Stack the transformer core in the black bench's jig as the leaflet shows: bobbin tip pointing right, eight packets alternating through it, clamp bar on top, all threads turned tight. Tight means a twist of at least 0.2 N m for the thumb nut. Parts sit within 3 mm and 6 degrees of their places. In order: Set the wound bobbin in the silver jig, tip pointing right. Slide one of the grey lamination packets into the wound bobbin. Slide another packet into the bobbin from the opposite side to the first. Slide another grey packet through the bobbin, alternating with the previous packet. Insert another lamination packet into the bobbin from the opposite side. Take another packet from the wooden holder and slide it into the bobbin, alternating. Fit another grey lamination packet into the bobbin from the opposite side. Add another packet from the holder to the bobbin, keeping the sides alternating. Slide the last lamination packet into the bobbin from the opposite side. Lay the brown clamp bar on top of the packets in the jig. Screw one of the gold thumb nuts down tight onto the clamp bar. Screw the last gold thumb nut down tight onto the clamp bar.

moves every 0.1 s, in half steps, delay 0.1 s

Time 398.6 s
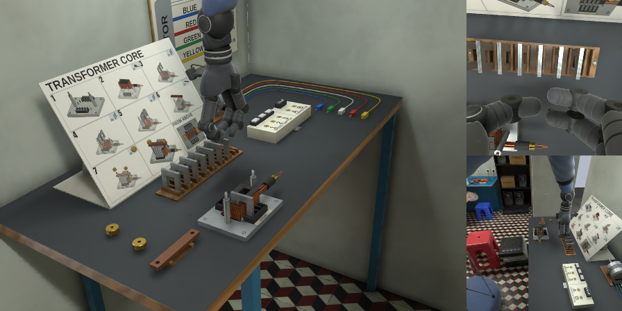C527 R487618509500600500554500584005t500485659i515513660m485513660e570468547

R488528567
R494538540
R498534516
R502524502
R504516499
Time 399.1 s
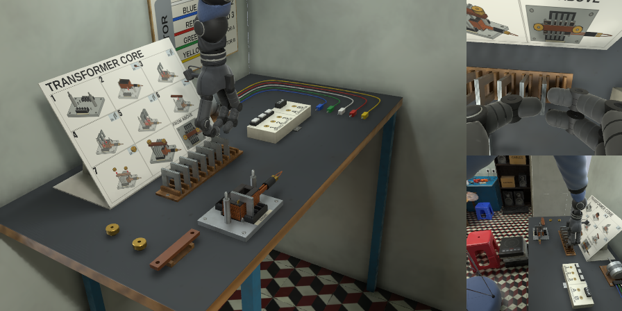C527 R485626522501600500554499584005t500485659i515513660m485513660e568473549

R504510499
hold
hold
R500496498498500500500
hold
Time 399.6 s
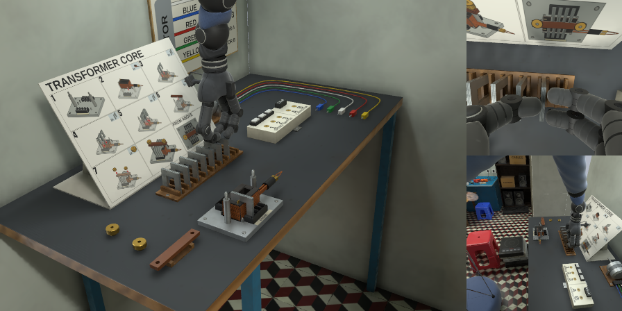C527 R485628522500600501554499584005t500485659i515513660m485513660e568474549

hold
Rt500506500i500495500m500495500
hold
Ri500495500m500495500
Rt500500499i500499499m500499499
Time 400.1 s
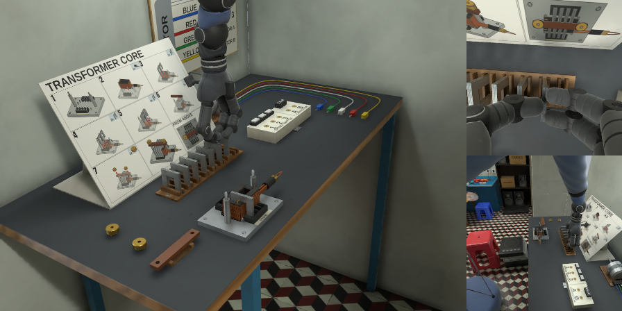C527 R485628522501600500554500584000t500489659i515511661m485510661e568474550

Rt500502497i500498498m500498498
hold
R504496499t500504498i500497499m500497499
R504492499t500505498m500497499
R502480498
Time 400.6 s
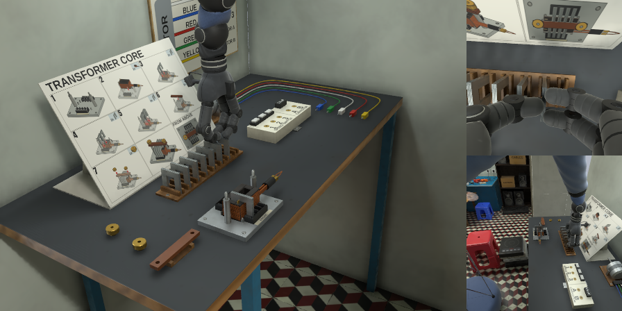C527 R485628522501600500554500584000t500488659i515510660m485510660e568474550

R502464498t500506497i500496498m500496498
R503444496
R503424490
R504416472t500507495i500495497m500494497
R510424445
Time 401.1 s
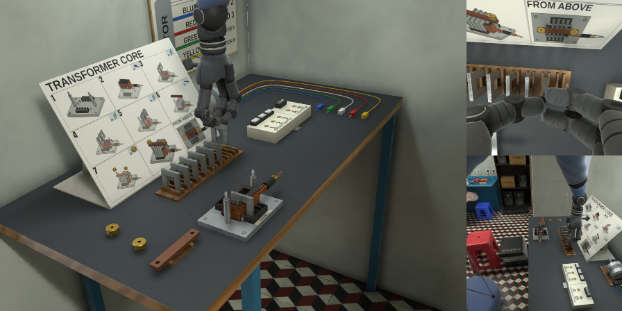C527 R485615521500600500554500584000t500489659i515510660m485510661e572468547

R512448419
R512472403
R513490395
R515496393
R517498393e455502473
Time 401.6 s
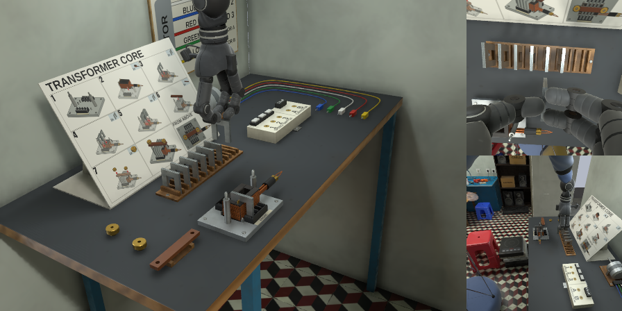C527 R488607495500600501554499584000t500489659i515510660m485510661e569462541

R516496391500500500500e452500469
R516496391e448502466
R515496393e450502467
R515500399e449502464
R513506413e451504465
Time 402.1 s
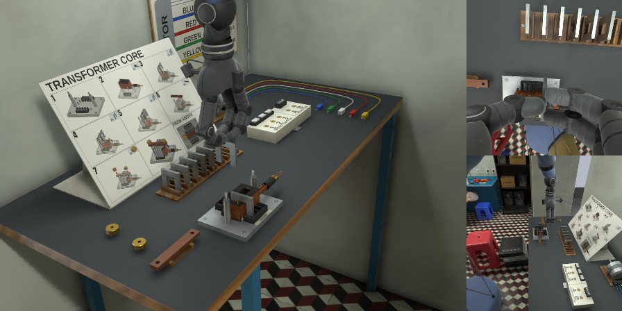C527 R491607467500600502554498584000t500489659i515510660m485510661e555460530

R511516439
R507524469
R504520488
R502508498498500500500
hold
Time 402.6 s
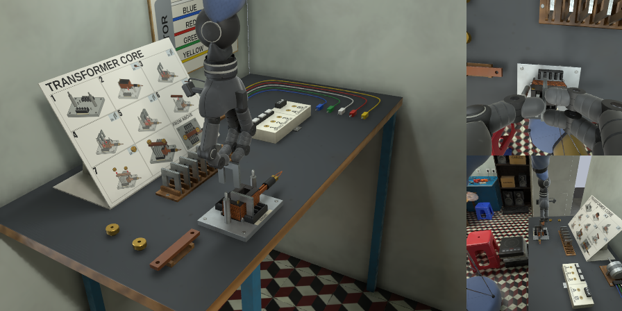C527 R492612459501600501554499584000t500489659i515510660m485510661e549461526

hold
hold
R502504498496500501500
R500508498493500503500
R500512498
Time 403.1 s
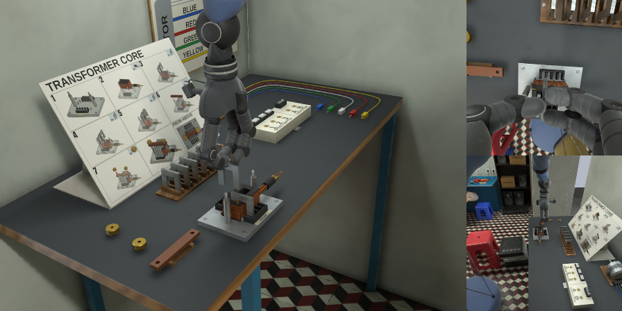C527 R492613459500600499554501584000t500489659i515510660m485510661e549462527

R501512496
R501512494
R501510494
R502512498
R502514500
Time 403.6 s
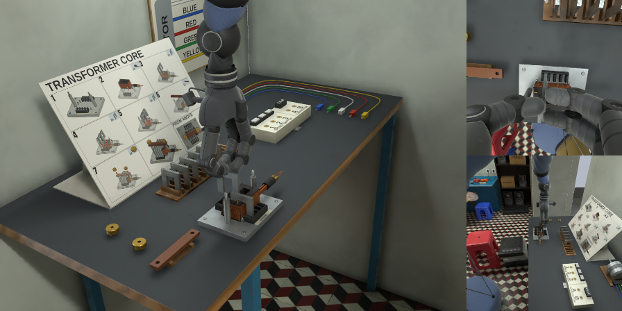C527 R491617458500600498554502584000t500489659i515510660m485510661e547465528

R502518500
R502522498
R504520499
R504516499
R504514499
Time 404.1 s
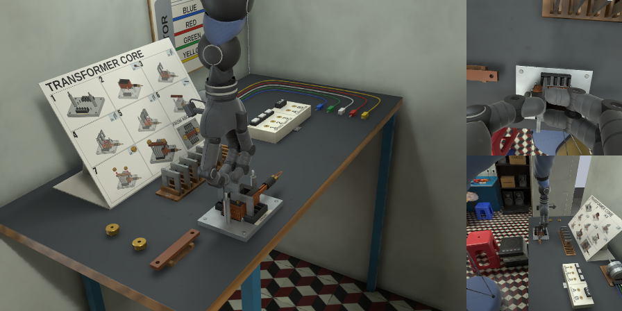C527 R491622458500600498554502584000t500489659i515510660m485510661e544468528

R502514498
R502512498
R502510498
R502506498
hold
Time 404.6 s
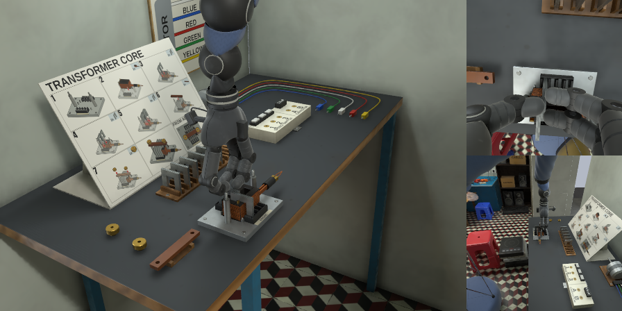C527 R491627458500600498554502584000t500489659i515510660m485510661e541471528

hold
Rt500506496i500496498m500496498
Rt500502499i500499500m500499500
Rt500499500i500501500m500501500
Rt500497500i500502500m500502500
Rt500496500i500504500m500504500
hold
Ri500502500m500502500
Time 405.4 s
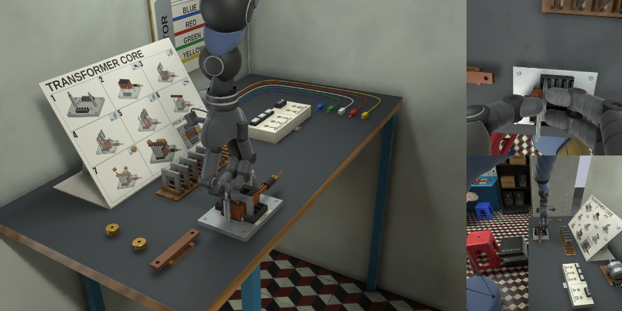C527 R491627458500600498554502584004t500486659i515512660m485512661e541471528

hold
Rt500500499
R502494500
R502490500
R502474500
R501462504
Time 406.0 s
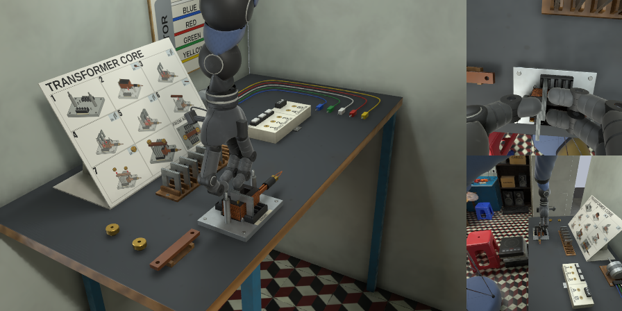C527 R491626458500600498554502584006t500485658i515514660m485514661e542471528

R498458530
R493466562502500500500
R485480587
R482490598e545506539
R483498603e540504532
